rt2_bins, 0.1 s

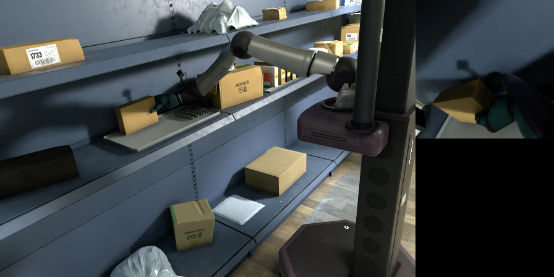R 781 278 858, 0 95 -31, 100 0 0, 36, tips 15 22 124, 24 72 125, 6 73 125, -10 40 57, -21 41 52. Base. Camera -344 1052 1258, 66 -65 -39, -73 -68 -10

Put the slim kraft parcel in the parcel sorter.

0 126 128 132 133 128 128 199 128 128 128 128 128 128 128 128 128 128 128 128 128 128 128 128 128 128
